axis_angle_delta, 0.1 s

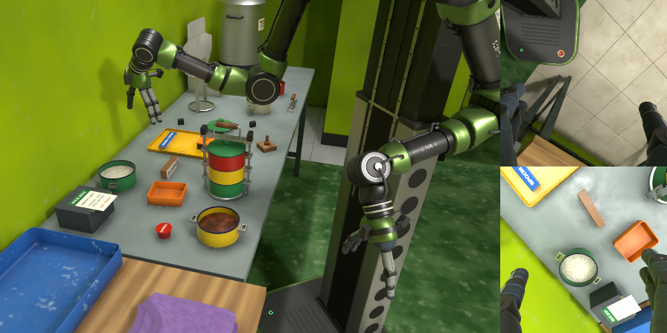R 515 -443 1042, 0 0 -100, -41 91 0, 126, tips 0 -75 146, 12 74 147, -12 74 147. L 153 290 912, 0 0 -100, 1 100 0, 126, tips 0 75 145, 12 -74 147, -12 -74 147. Base. Camera 672 768 1566, -35 -78 -52, -92 39 3

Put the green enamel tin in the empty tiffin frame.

right position: -0.1 -0.1 0.0; rotation: 0.77 -0.63 0.01 0.3
left position: 0.0 -0.1 0.0; rotation: 0.92 -0.38 0.02 0.2
base: 0.8 1.6 2.5
